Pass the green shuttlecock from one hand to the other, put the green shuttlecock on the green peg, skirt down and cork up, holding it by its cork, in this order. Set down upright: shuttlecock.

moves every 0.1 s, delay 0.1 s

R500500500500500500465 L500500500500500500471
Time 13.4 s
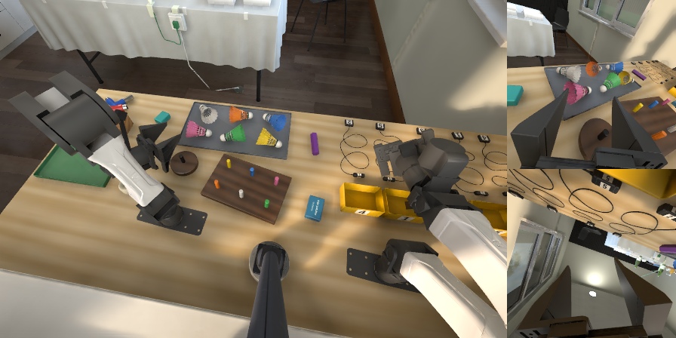C559 R605628343521533592411546503075 L441629367570525566571486431075

R498499501500499499500 L504499500502504504500
R496499502499498498500 L510497500506509511500
R492498504498496497500 L516496499511517519500
R489497505497494496500 L522496498516525527500
R487496506497493494500 L526497496520531532500
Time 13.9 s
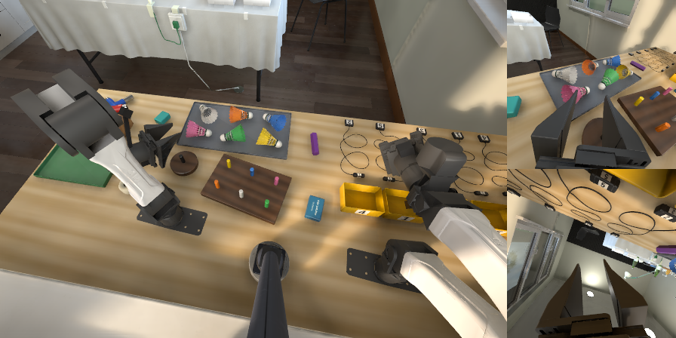C559 R602628344518535592412548499040 L445628366576532556558506419046

R485496505497492494500 L528498494524535535500
R484496504497492493500 L526501492526538534500
R484495504497492493500 L524503491528540533500
R484495504497492493500 L520505491529541531500
R484495504497492493500 L518505491531542530500
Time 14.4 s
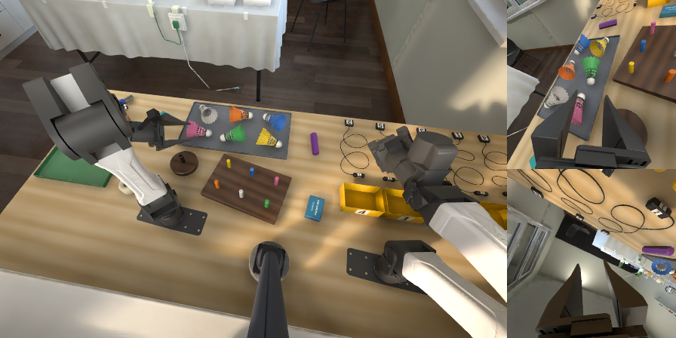C559 R595626346510537592418556486040 L457628363579555528492554416046

R483496504497492493500 L514506493531543528500
R483495504497491493500 L511507496531544526500
R483495504497491493500 L508507500531545525500
R483495503497492493500 L506507503532547524500
R483495502497492493500 L505506508533547523500
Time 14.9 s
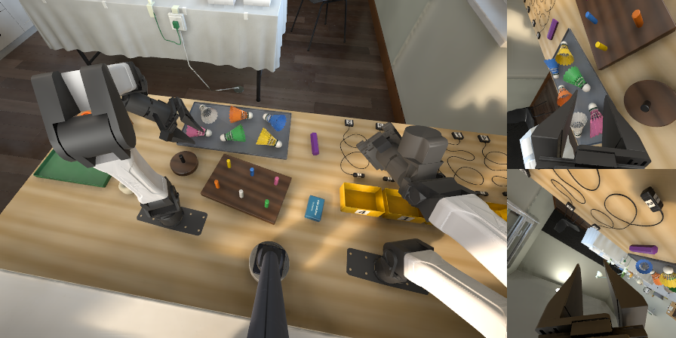C559 R588625348502541591427563474040 L461632361565575509428565475046

R483495502498492493500 L504504512533548521500
R483495501498492493500 L505501517532549520500
R483495501498491493500 L508498521532549520500
R483495501498491493500 L512497524532550520500
R483495501498492493500 L515497526532551519500
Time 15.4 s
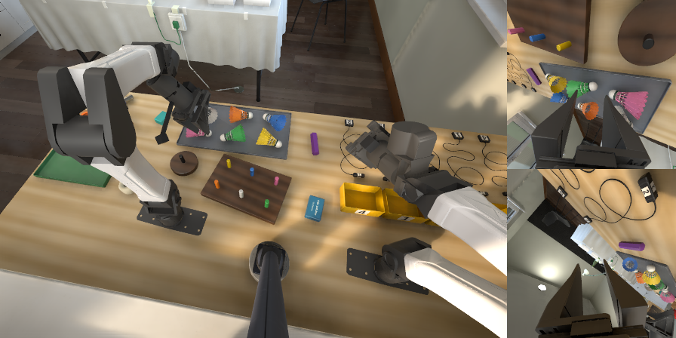C559 R581623348495544590437569463040 L464633367546589507426533558046

R483495501498492493500 L518499527530549518500
R484495501498492493500 L520501528529546516500
R485494501499492493500 L520508525524539514500
R485494501499493494500 L518517519519530511500
R487495500499494495500 L513523510512520507500
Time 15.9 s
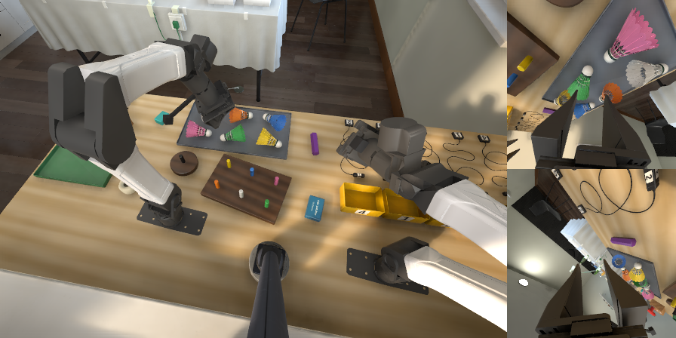C559 R574621348489547588449573455040 L472635378533593519475489596046

R489497500499495495500 L507524504506512504500
L502518501
R496499500500498498500
R499499500 L501505499
hold
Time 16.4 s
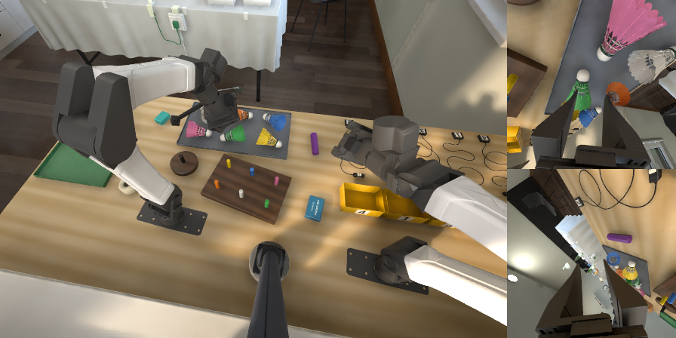C559 R571620348487548587454575452040 L474641379532592521485483597046

hold
L503510498500500501500
L508521496500500502500
L510530495
L509532495499499502500
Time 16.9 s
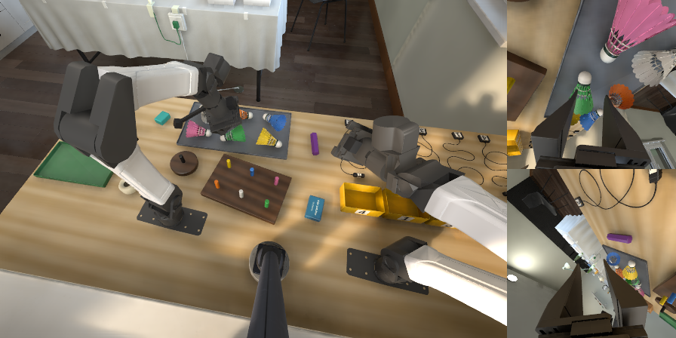C559 R571620348487548587454575452040 L476647378531593521486483598046

L505528496
L503522497
L501515497
hold
hold
